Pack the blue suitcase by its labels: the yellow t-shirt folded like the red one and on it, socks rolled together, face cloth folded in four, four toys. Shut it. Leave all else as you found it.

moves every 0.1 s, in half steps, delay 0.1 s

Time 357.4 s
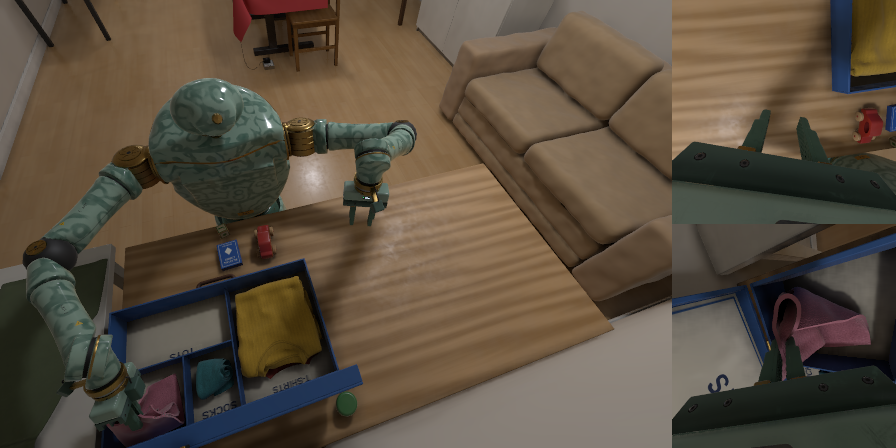C556 R400705254515587452474550583007e343663335 L525677370496598483400497506038e558656436

hold
hold
R497500508
R495502515498500500500
R494504523
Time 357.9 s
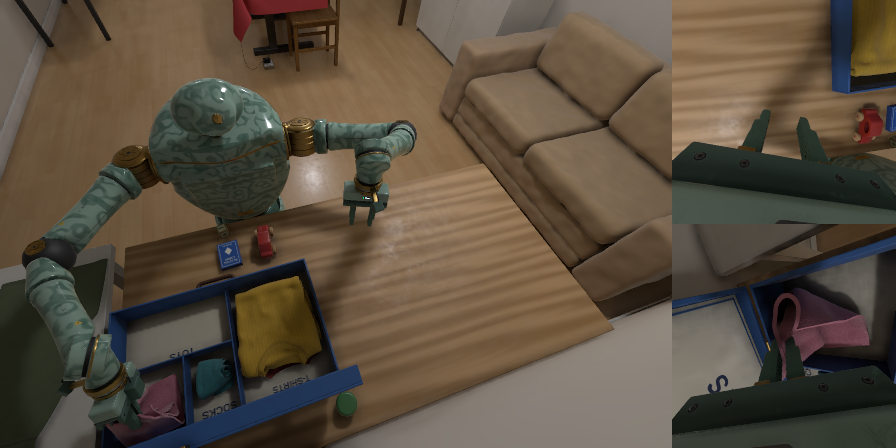C556 R399705255515587452474550583007e343663335 L525677370496598483400497506038e558656436

R493508529496500499500
R490512531
R491514529
R493516527498500500500
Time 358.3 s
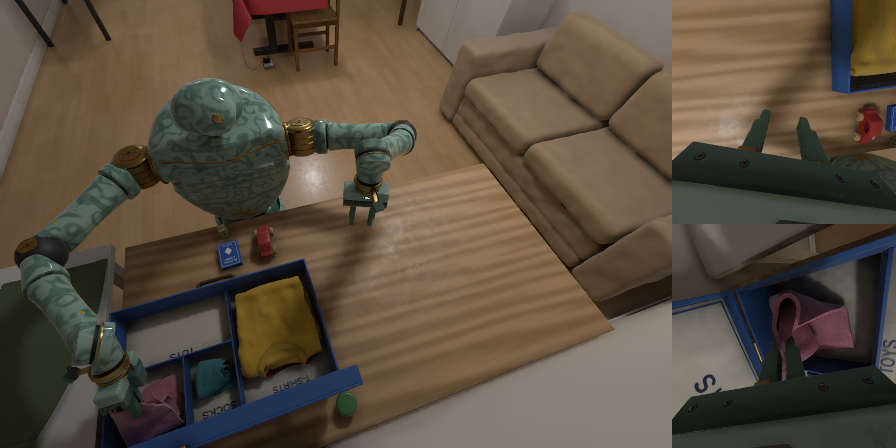C556 R397707261515586451474552582007e337665337 L525677370496598483400497506038e558656436

R491518525
R491520525498500498500
R492522523496500497500
R492524519
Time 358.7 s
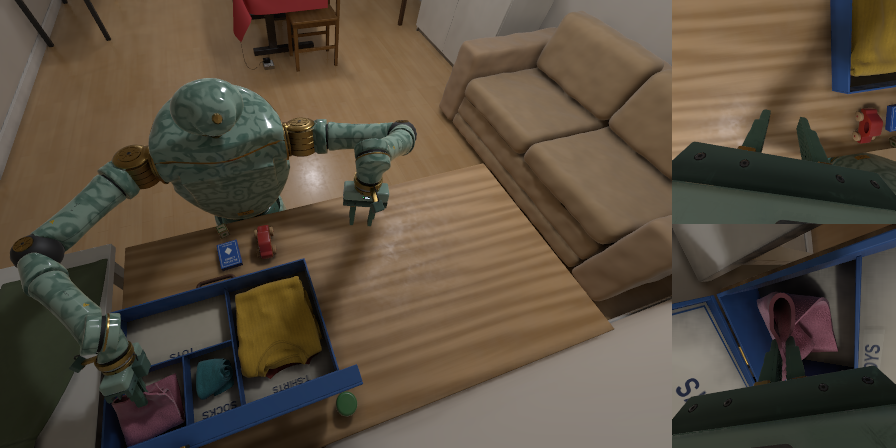C556 R395711266516585450475553581007e331667339 L525677370496598483400497506038e558656436

R495528517
R495528515498500500500
R496528513
R496522511
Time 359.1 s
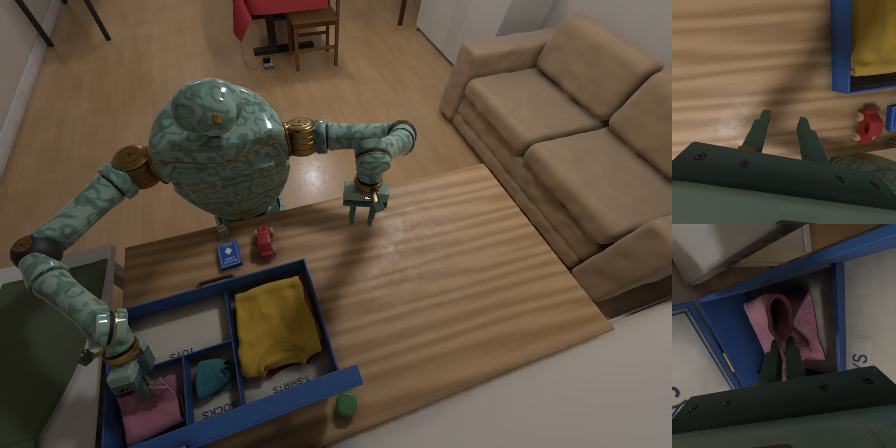C556 R394718270516584449475554581007e328670341 L525677370496598483400497506038e558656436

R497514508498500500500
R499506504
hold
hold
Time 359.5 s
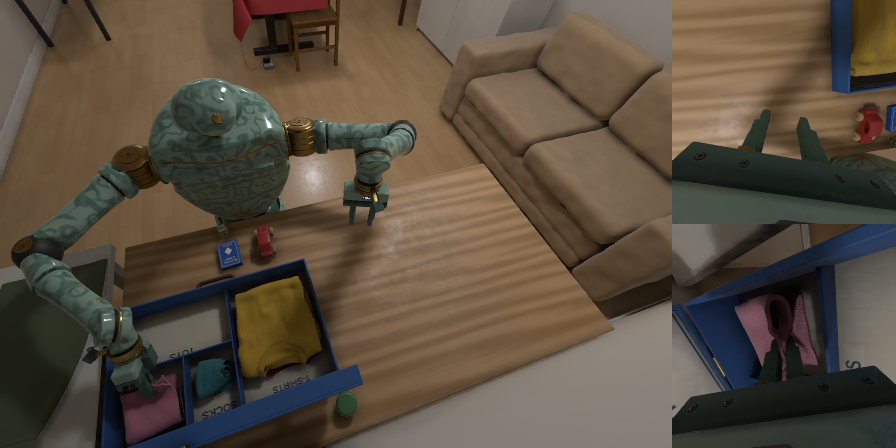C556 R394721271516584448475554580007e326672342 L525677370496598483400497506038e558656436

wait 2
R500498502500500500507
hold
R500498502498500500509
R497496504
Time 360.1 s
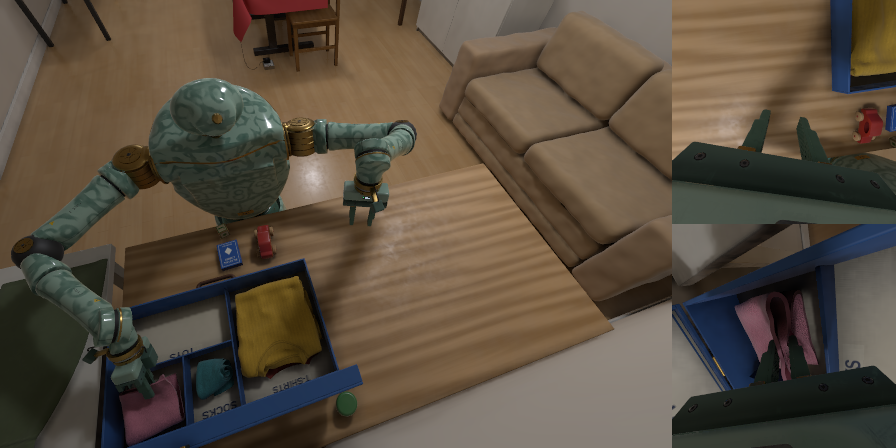C556 R394720271516584448475554580023e327672342 L525677370496598483400497506038e558656436

R497494506500500498507
R496482511
R495472515500500500505
R495464517
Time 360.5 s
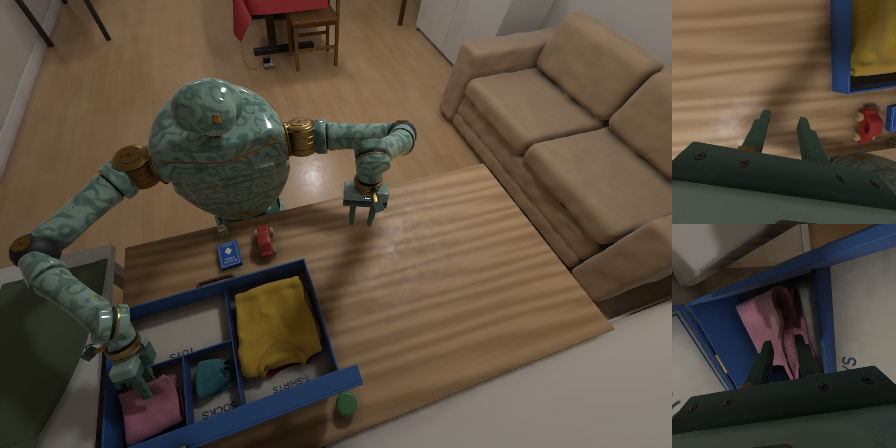C556 R393718272517584448475555580035e325671342 L525677370496598483400497506038e558656436

R495464517504500501500
R497464516508500501500
R497464516509500504505e502472498
R498462514509500504500e502470500
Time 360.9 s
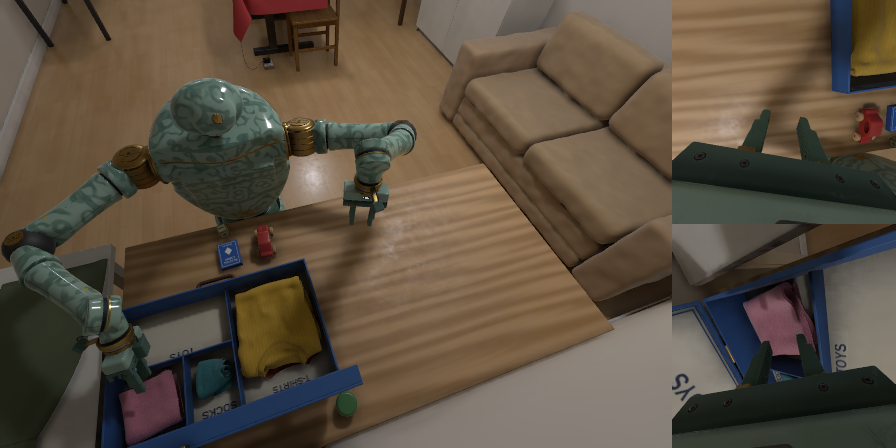C556 R392712275516585450475552581035e324668343 L525677370496598483400497506038e558656436

R498462514509500504500
R499462516509498504500
R499464516509496504504
R501464516511496504500
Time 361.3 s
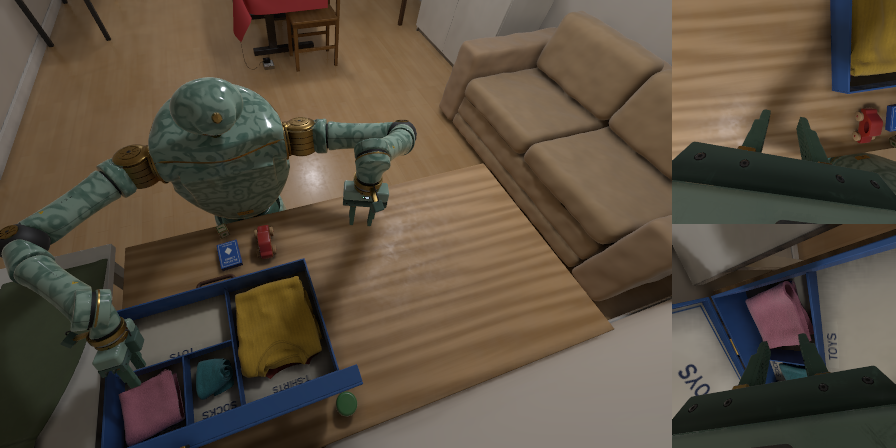C556 R392703279513589457472545585044e325662343 L525677370496598483400497506038e558656436

R503466517511498504500
R504472513509498504500
R502482511506498503500
R499490506
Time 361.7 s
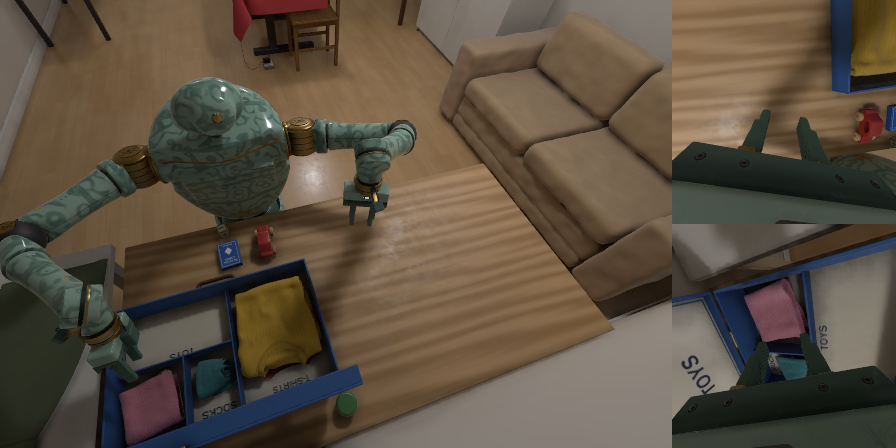C556 R392697282512592464469538587044e327657342 L525677370497598483400497506038e558656436

hold
hold
hold
B496499500
B485498500
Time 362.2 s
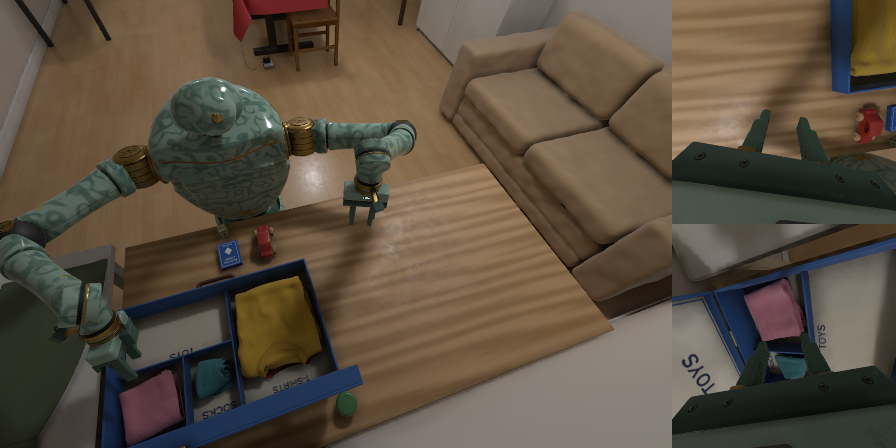C556 R392696282511593464469538587044e327657342 L525677370496598483400497506038e558656436

B470497501
B457496501
B448495501
R500498502 B445495501
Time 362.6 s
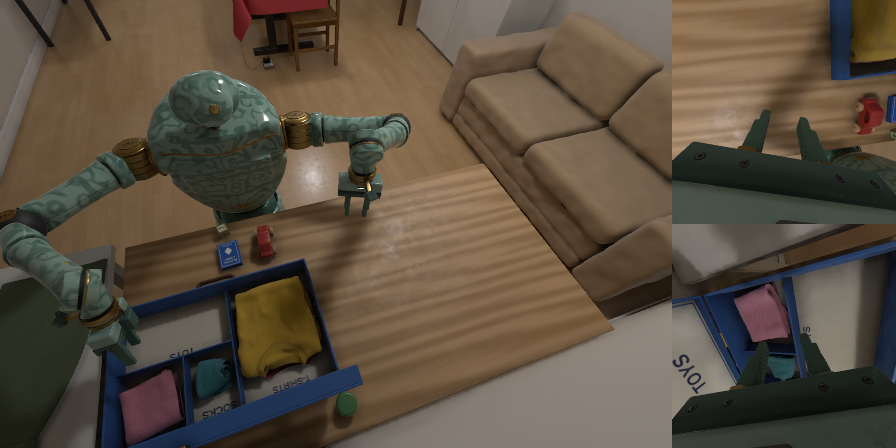C556 R389697290511593464469538587044e323657353 L522677378496598483400497506038e553656446

B448495501
B456496501
B469497501
B485499500
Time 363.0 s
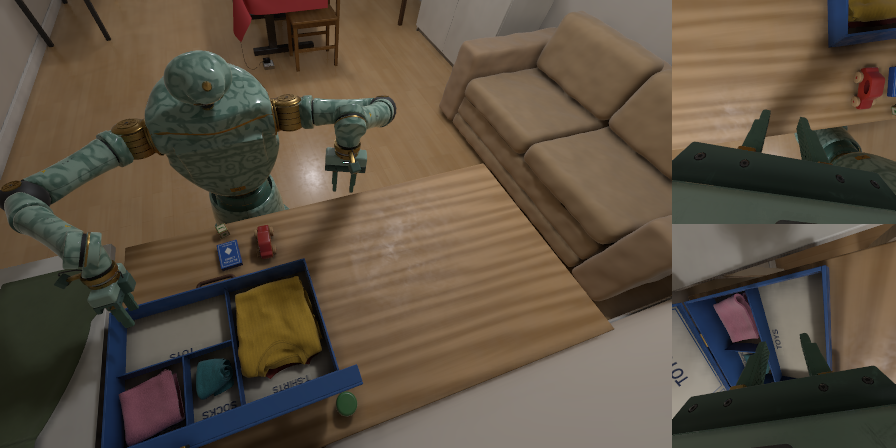C556 R380696313512592464469538587044e315657372 L512677401497598482400498505038e545656467

hold
hold
hold
hold
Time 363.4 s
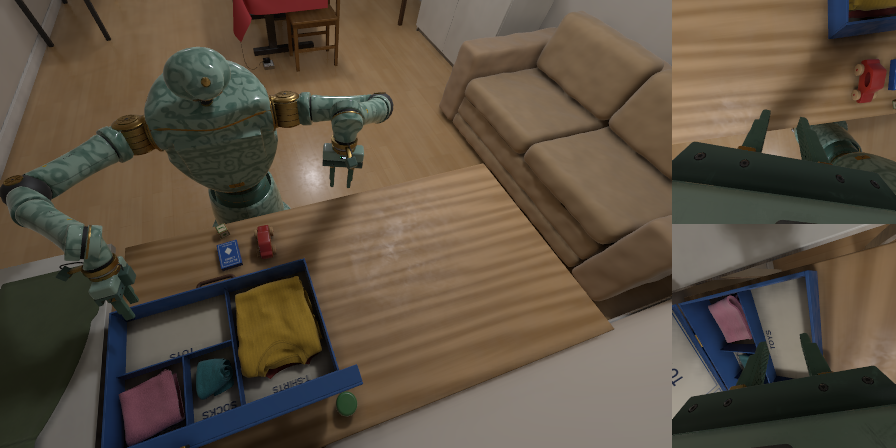C556 R379696316512593464469538587044e313657376 L511678404497598483400497505038e544656470

hold
hold
R506498509502492502503
R515498519503484505507
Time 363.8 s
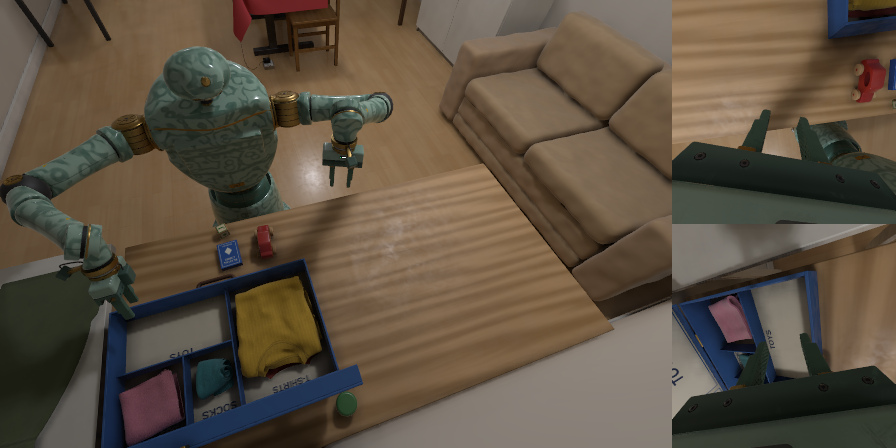C556 R379696316512593464469538587044e313657376 L511677404497598483400497505038e544656470

R523498529503476509500
R528498534504472511504
R530498538506470509500
R530498538506468509504
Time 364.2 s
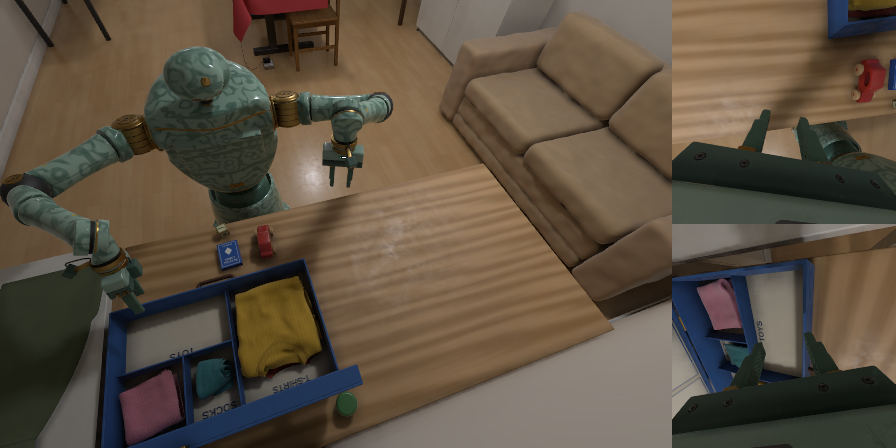C556 R383696321512594468453534582055e315655375 L511677404497598483400497505038e544656470

R530498538504468511500
R532498538504468511504
R532498538506470509500
R532500538506470509504
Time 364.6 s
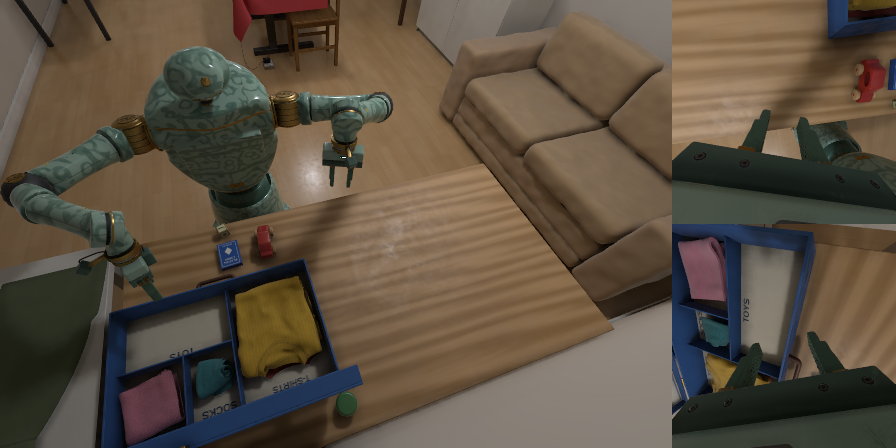C556 R390696329511596474433527570063e319653374 L511677404497598483400497505038e544656470

R532500538506468511500
R531498540506468511503
R531498540506470509500
R529500540506470509504
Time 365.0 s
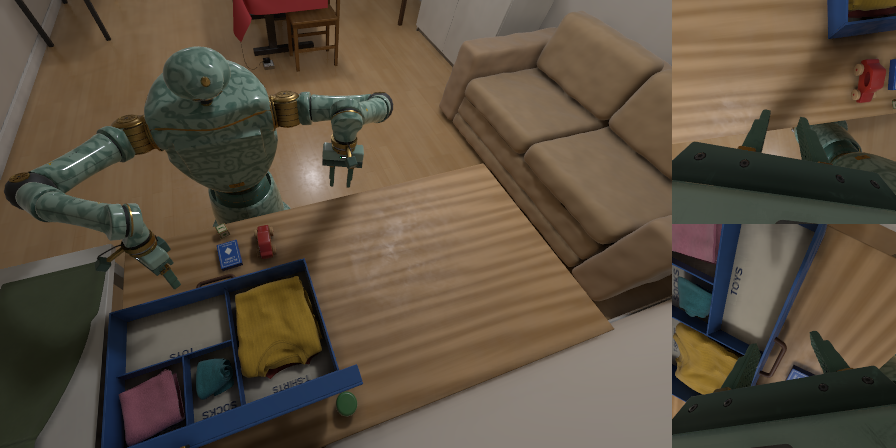C556 R396696337508598481417518553070e324650372 L511677404497598483400497505038e544656470

R529500540506468511500
R531498540504468511503
R531500540505468507500
R531504540505468505503
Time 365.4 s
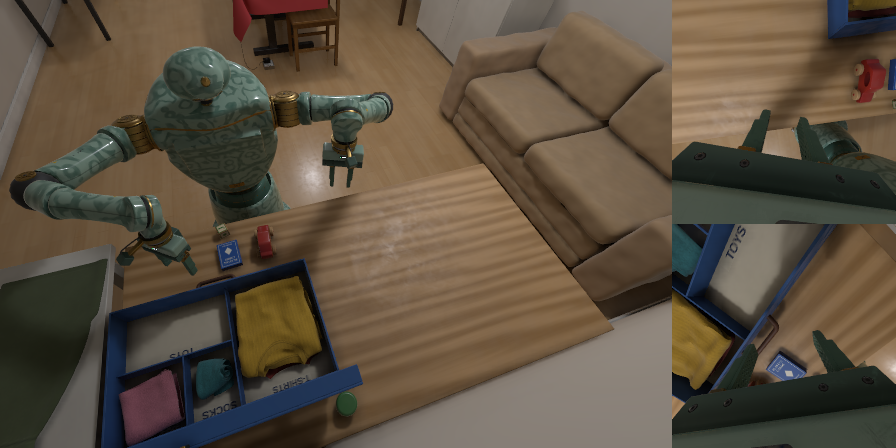C556 R402696346504599486406509533077e330648371 L511677404497598483400497505038e544656470

R531512542508468503500
R533518543508466503503
R533526543506466503500
R531530542506468503503
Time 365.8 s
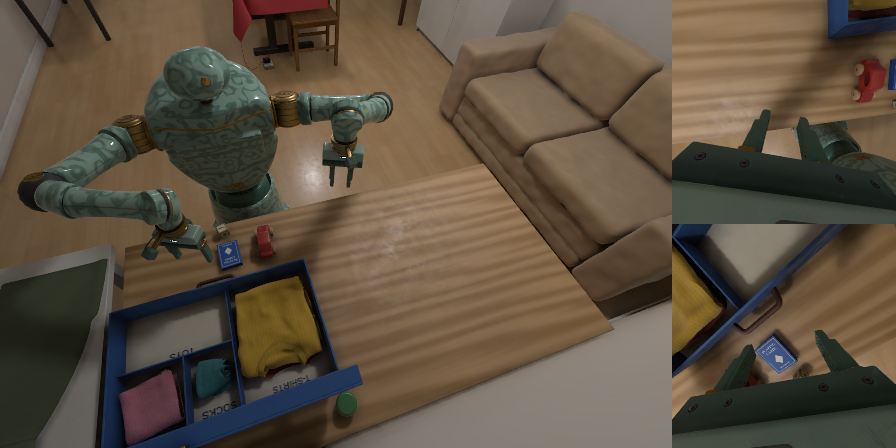C556 R409699354504600492401505510083e335648369 L511677404497598483400497505038e544656470

R531534542506468503500
R531536542506468503500
R533540545505468505500
R531540542505468505504
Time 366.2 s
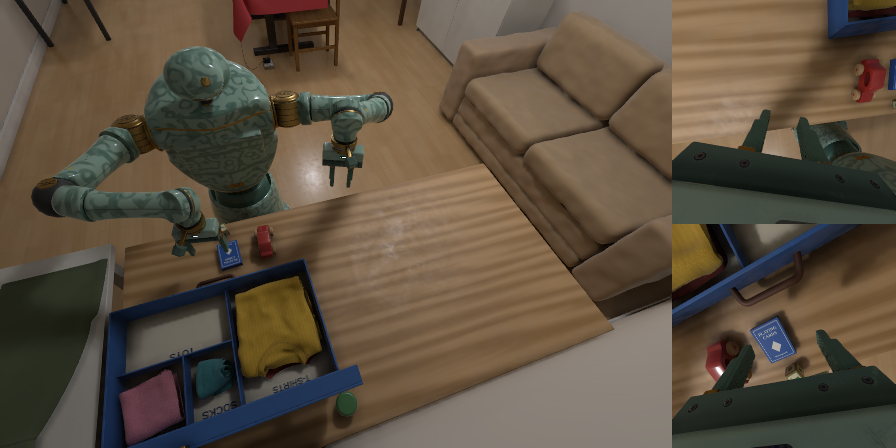C556 R416706363502600496401502486086e342651367 L511677404497598483400497505038e544656470

R524532535506474503500
R514520523504484501500
R508508512502492500500
R503502505
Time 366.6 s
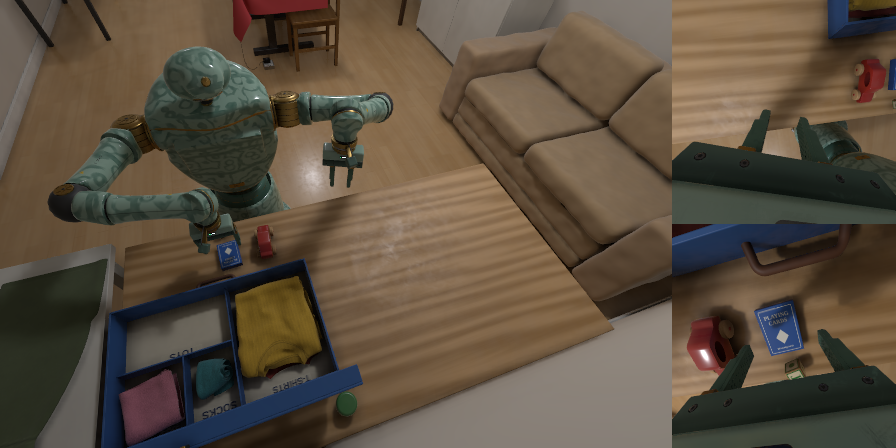C556 R421713370500600500405500468090e349654366 L511677404497598483400497505038e544656470

R500500502
hold
hold
hold
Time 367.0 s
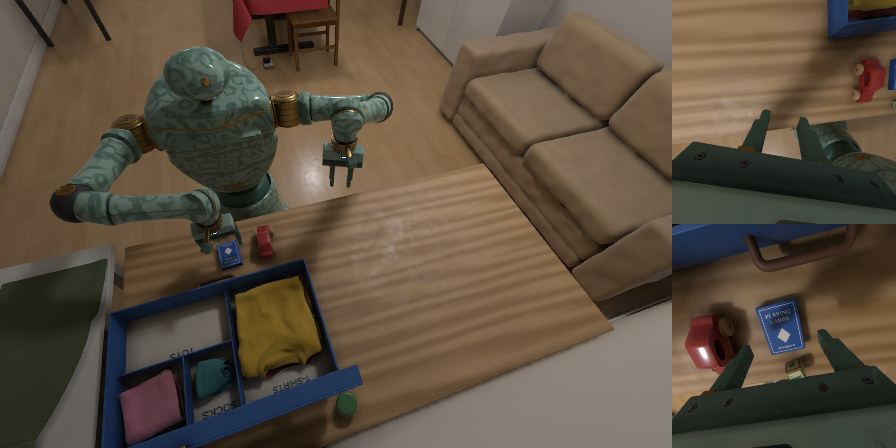C556 R421713371500600500406500467090e349654366 L511677404497598483400497505038e544656470

hold
R500498502
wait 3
R500510502
R500520502500500500497
R500532502
R500538500
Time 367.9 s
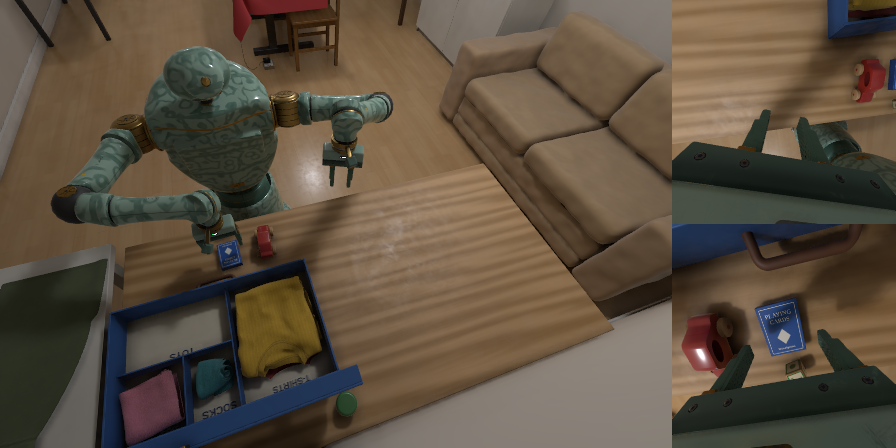C556 R421715371500600500406500467087e349655366 L511677404497598483400497505038e544656470

R500542502
R500540502
R502532502498500498500
R502522500
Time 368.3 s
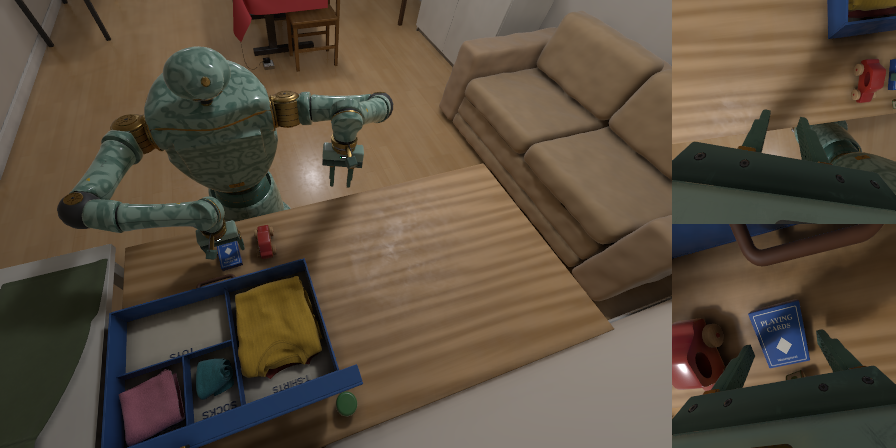C556 R421724371500600500406500467087e350660365 L511677404497598483400497505038e544656470

hold
hold
hold
R498498502500500500495
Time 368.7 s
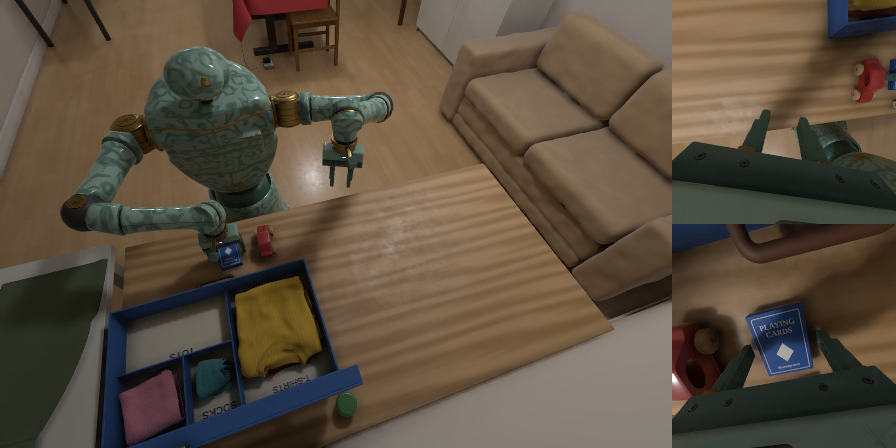C556 R421727371500600500406500467087e350662365 L511677404497598483400497505038e544656470

hold
R500500500500500500495
hold
R500500502500500500495
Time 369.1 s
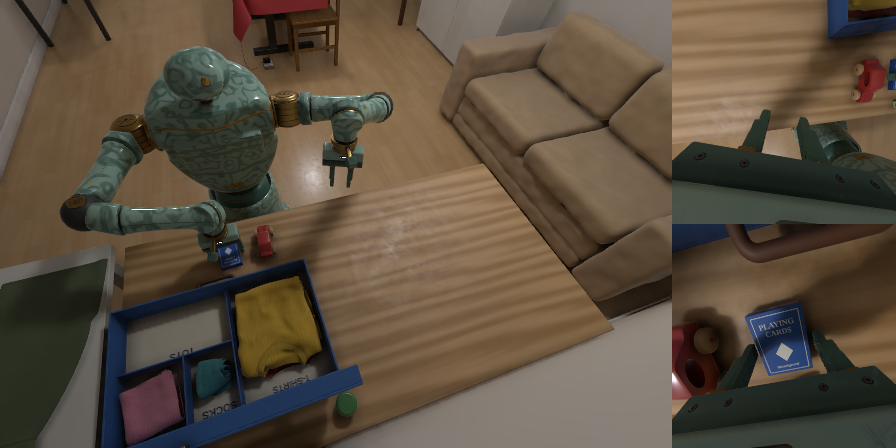C556 R421727371501600500406500467077e350662365 L511677404497598483400497505038e544656470

R500498502
R500498502500500500495
R500498500
R500498500500500500495
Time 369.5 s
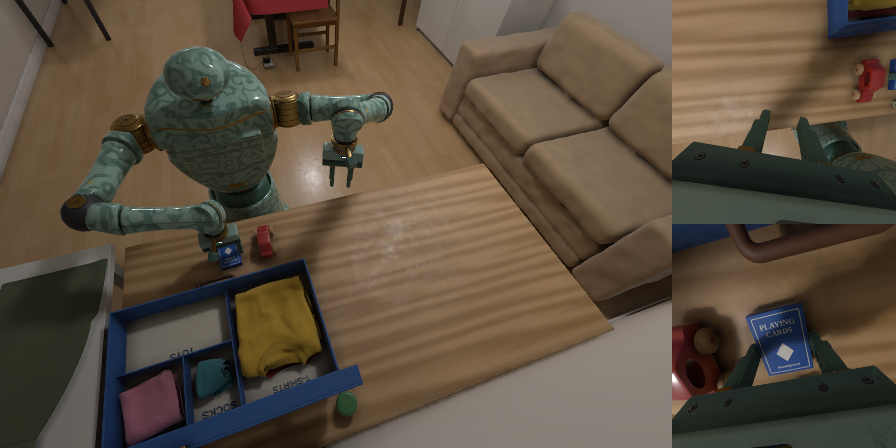C556 R421727371500600500406500467067e350662365 L511677404497598483400497505038e544656470

hold
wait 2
R498498502500500500495
hold
hold
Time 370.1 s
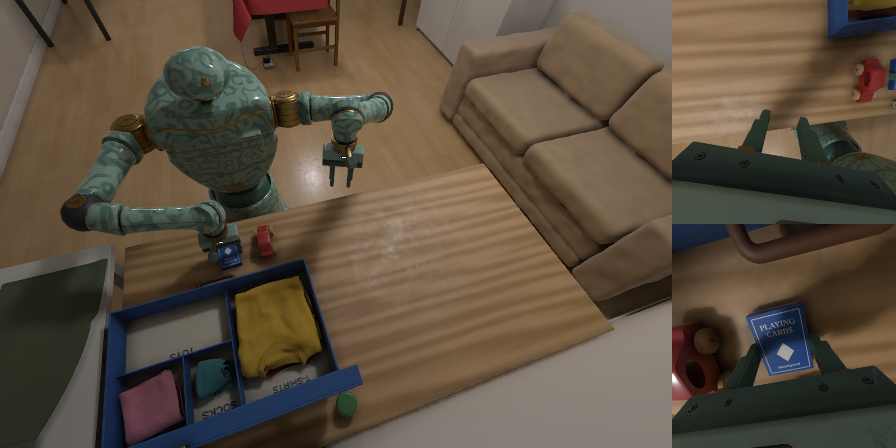C556 R421727371500600500406500467066e350662365 L511677404497598483400497505038e544656470

hold
R500480500
R500460500
R497440495
R492428490
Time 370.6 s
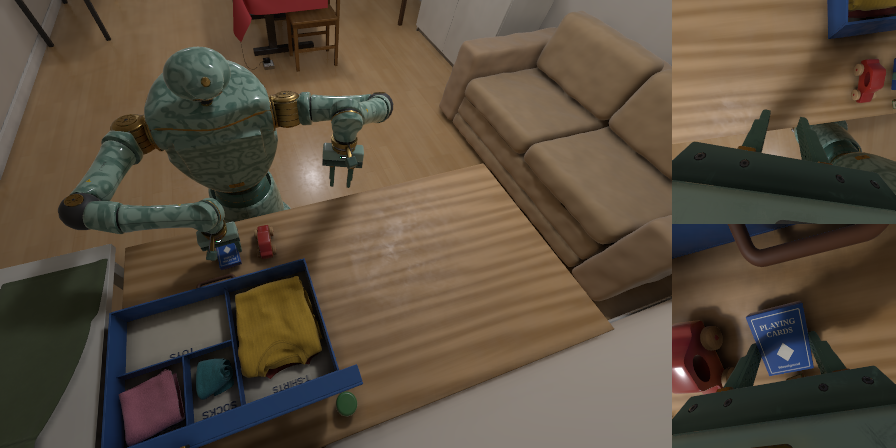C556 R421724371500600500406500467066e349660365 L511677404497598483400497505038e544656470

R480428478
R470436466
R461446456500502502500
R456456449
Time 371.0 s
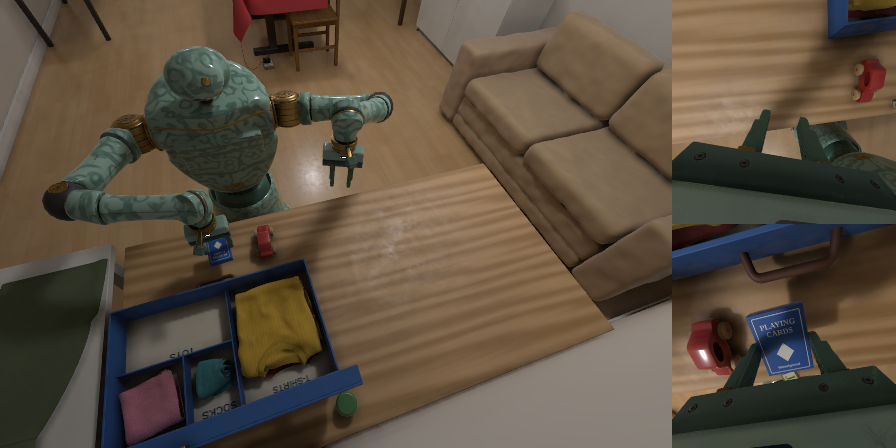C556 R418709366501600500406501467066e345652367 L511677404497598483400497505038e544656470

R453464445
R451472442
R452482440498502500500
R453488437
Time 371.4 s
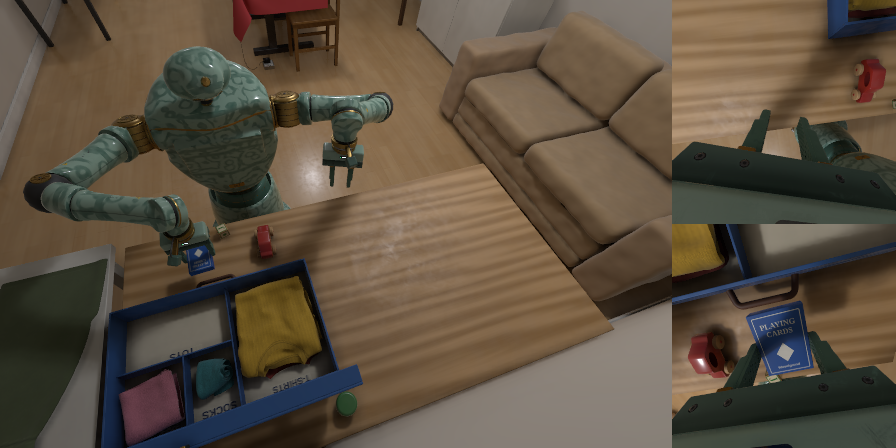C556 R410702356500600500405500468066e337647369 L511677404497598483400497505038e544656470

R453492435500502502500
R453496435500502502500
R455496435
R455496435
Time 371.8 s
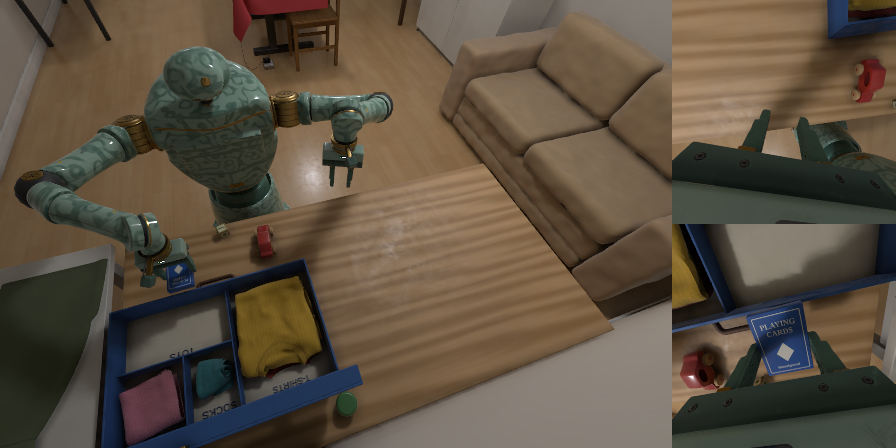C556 R400700342500600501405500469066e333647370 L511677404497598483400497505038e544656470

R455496433
R457496433
R457498433498502502500
R457500435
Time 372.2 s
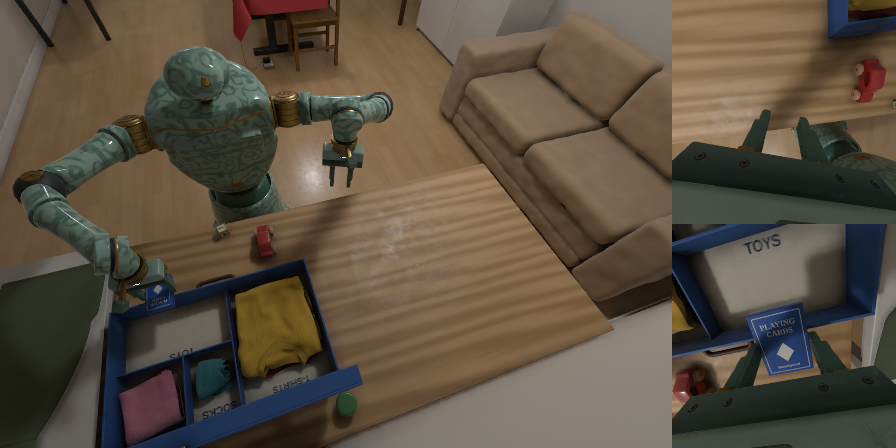C556 R390699326500600500405501469066e333647370 L511677404497598483400497505038e544656470

R460512438
R465526445
R475532461
R484526477
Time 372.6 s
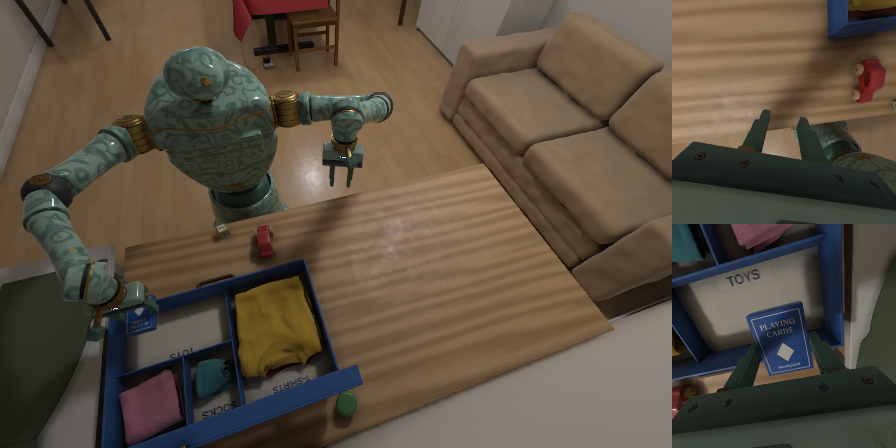C556 R383701314500600500405500470066e336649369 L511677404497598482400498505038e544656470

R494516491
L500498502
hold
hold
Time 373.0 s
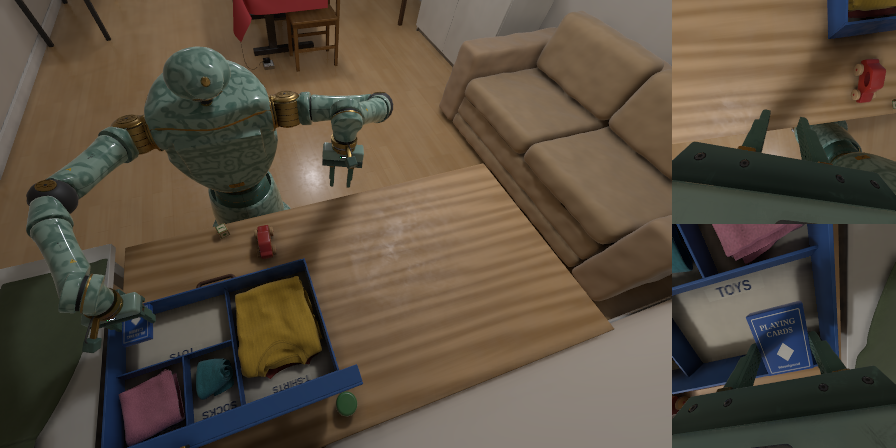C556 R380706309500600499405500470066e337652368 L511677404497598483400497505038e544656470

R500510502
R500522502
R500536500
R498544500
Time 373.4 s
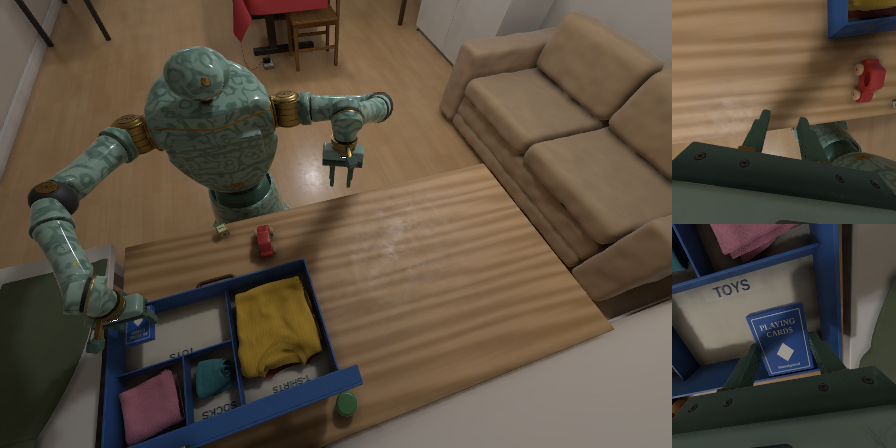C556 R380709309500600499405500470066e337653368 L511677404497598483400497505038e544656470

R498550500502502500500
R498548500
R500538502
R500526502
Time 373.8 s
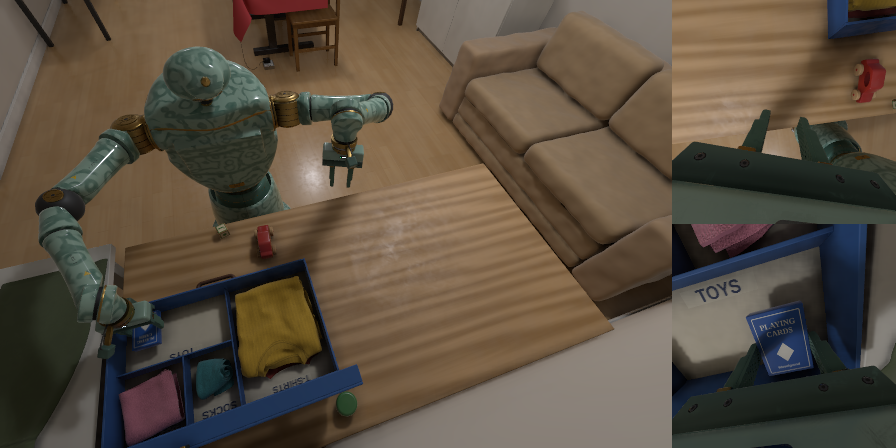C556 R380720309500600501404500471066e337658367 L511677404497598483400497505038e544656470

hold
hold
hold
R498500502
R498504500
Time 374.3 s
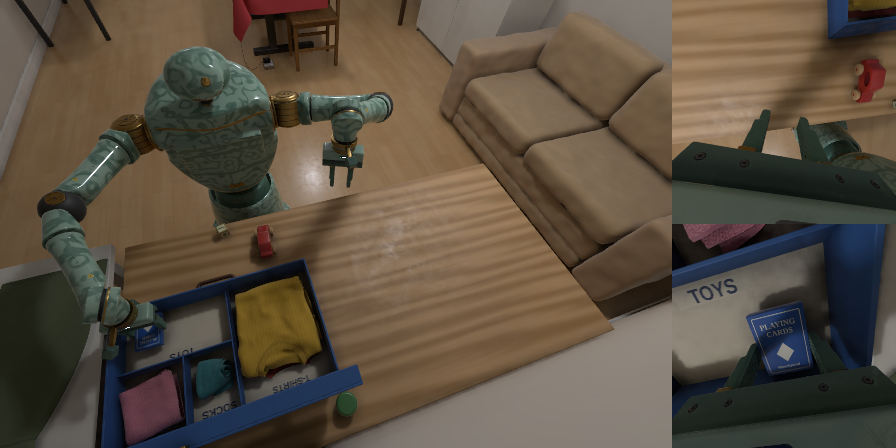C556 R380722309500600500404500471066e337660367 L511677404497598483400497505038e544656470

R500506500
R500508500
R500508502
R500510502498500500500
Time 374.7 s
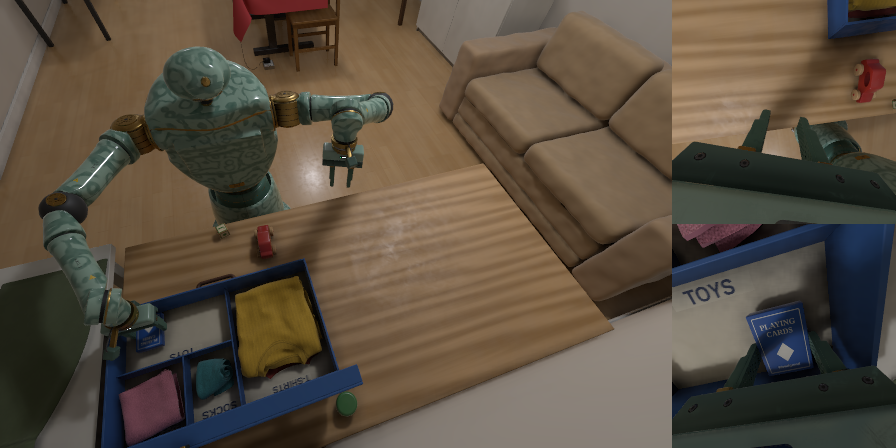C556 R380724309500600501404500471066e337661367 L511677404497598483400497505038e544656470

R500508502
R498506500
R500498502
hold
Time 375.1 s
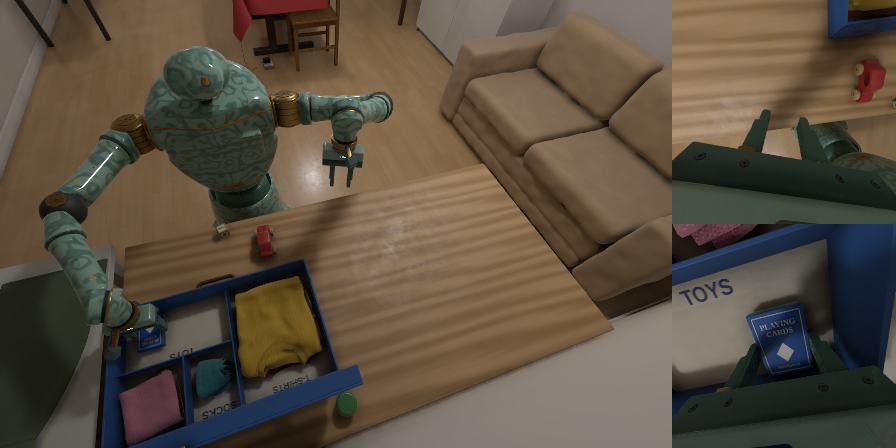C556 R380726309500600500404500471066e337662367 L511677404497598483400497505038e544656470

hold
hold
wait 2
R500498502500498500510
R498498502500498500508
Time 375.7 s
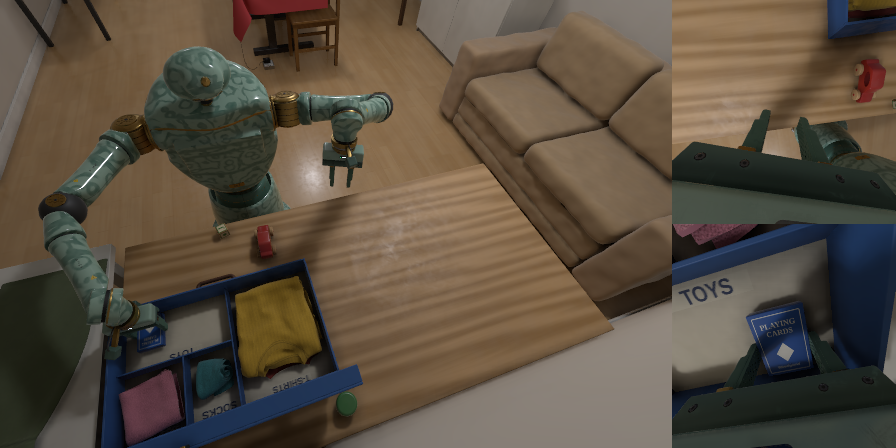C556 R380725309500600500404500471065e336662367 L511677404497598483400497505038e544656470

hold
R500498500500500498504
hold
R500496502
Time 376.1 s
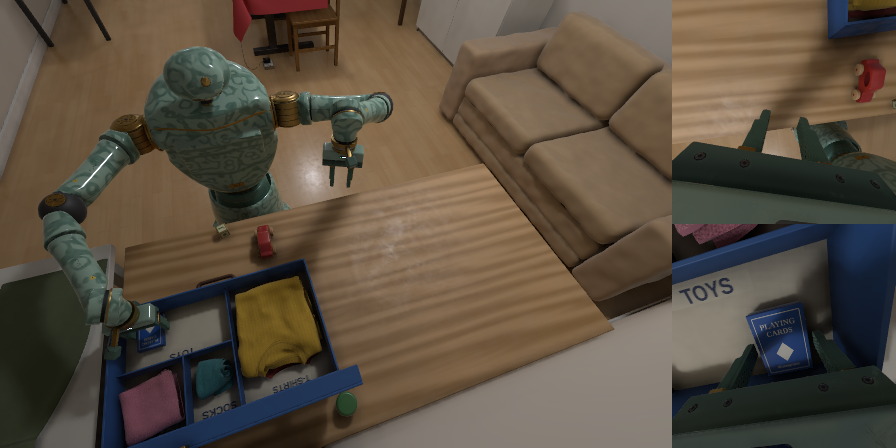C556 R380725309501600500405501470077e336662367 L511677404497598483400497505038e544656470

R500484502
R500470500
R500468500
R500474502
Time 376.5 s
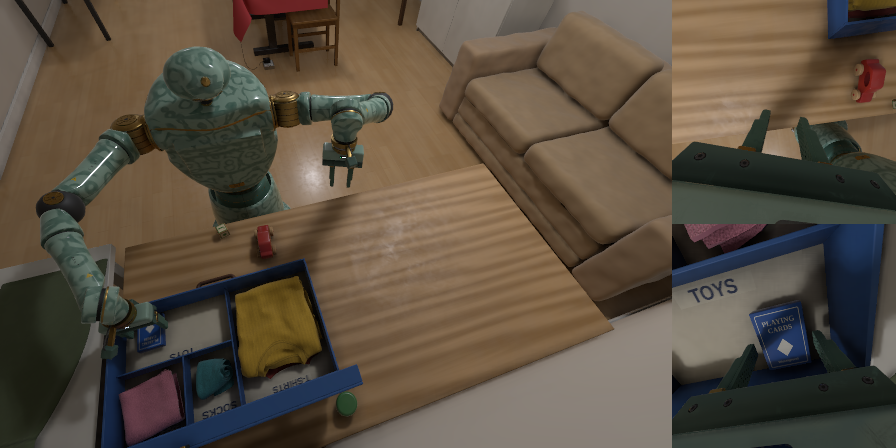C556 R380721309501600500405501470077e336660367 L511677404497598483400497505038e544656470

hold
hold
hold
R500478502
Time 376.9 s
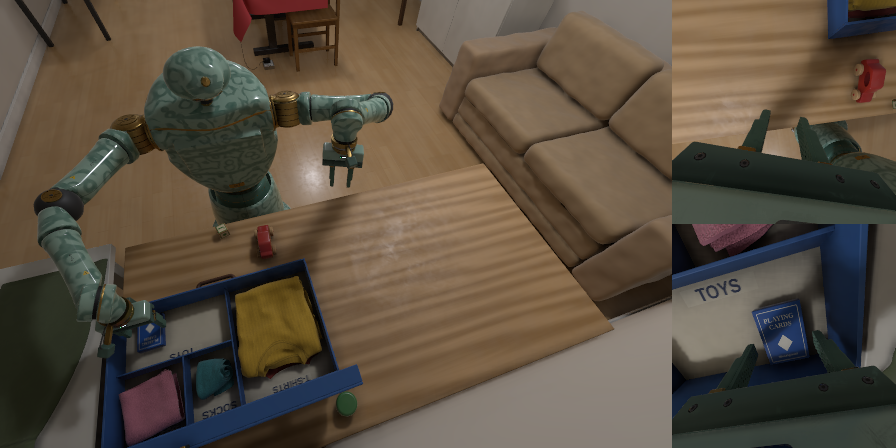C556 R380719309501600500405501470077e336659367 L511677404497598483400497505038e544656470

R501452504
R502428511
R506422521498500500494
R515436543496498499500
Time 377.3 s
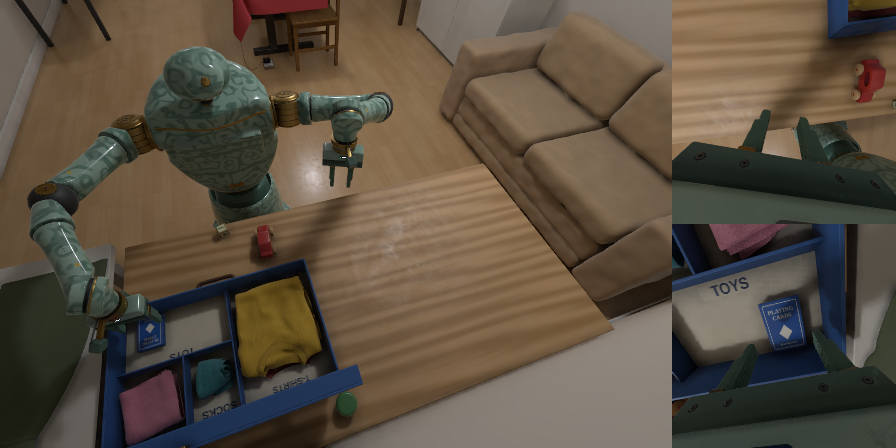C556 R380709311501600500405501470077e336654368 L511677404497598483400497505038e544656470

R522460567496492499493
R528480582498490500500
R531488587498492498500
R533494587498492498500
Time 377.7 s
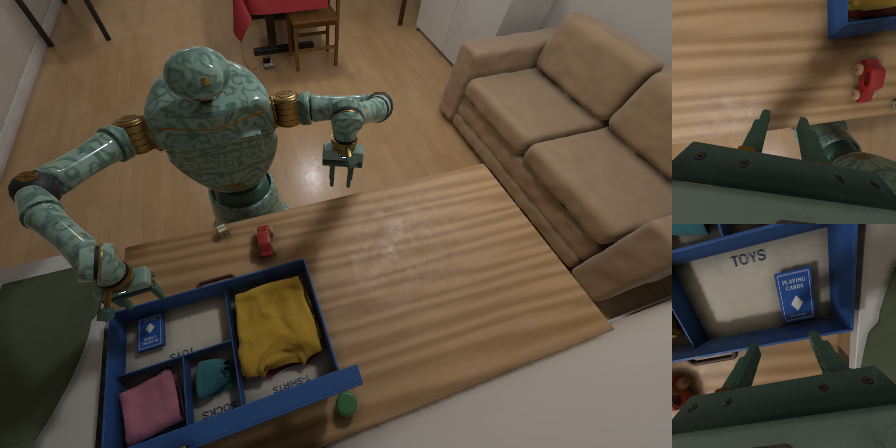C556 R384701325501600496406500465069e328648371 L511677404497598483400497505038e544656470

R533494587498492498495
R533496587500492498500
R533498589500492498500
R535498590500492498500
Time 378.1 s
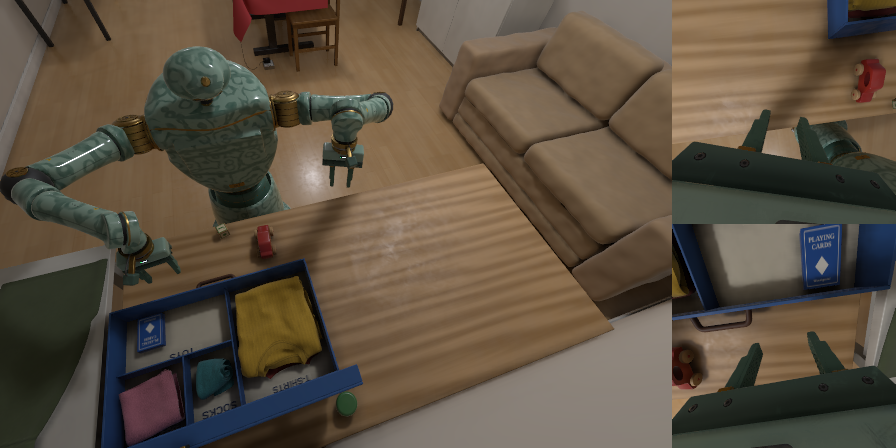C556 R391700343502600495408500460064e323648373 L511677404497598483400497505038e544656470

R535500588500492498497
R537506588500492498500
R537512588500492498500
R537516586500492498500
